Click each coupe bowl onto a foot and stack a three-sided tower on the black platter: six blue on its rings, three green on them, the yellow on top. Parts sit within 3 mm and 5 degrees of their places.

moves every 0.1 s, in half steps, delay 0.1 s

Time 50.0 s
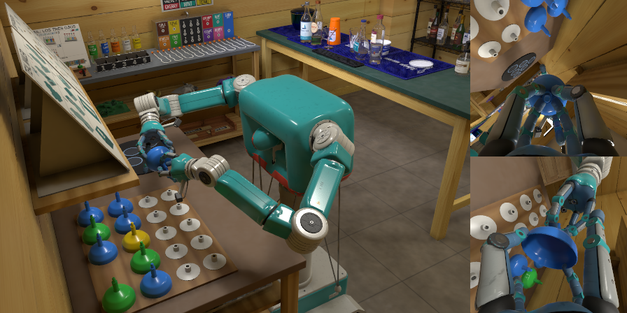C529 R431665543522551417426453452076t500453623i581500620m500542623r419500620e427669652 L440666532426527562436502423018t500515623i516500623m500484623r485500623e538680466

R498496508 L509498490
R497496512499496502500 L519496477
R499496510501490504500 L527494464496500499500r497500500
R504500501502478509500 L529494452488498497500
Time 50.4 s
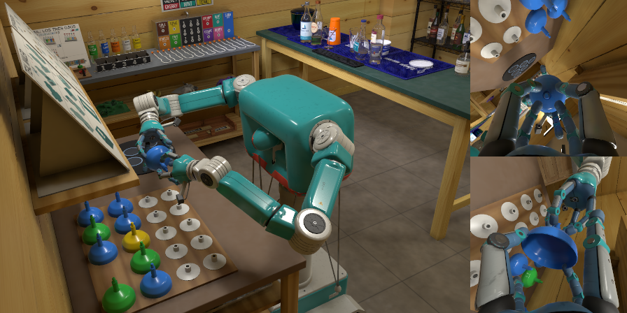C529 R430665544523551417427453451076t500453623i581500620m500542623r419500620e427669653 L441666529426526562436502423034t500524623i524500623m500476623r477500623e540680465

R514504489502462515500 L520492446478498491500
R523510478503450524500 L500494444462496487500
R532512468504442530500 L481496444446496484500
R537514465506440535500 L468500447436498483500
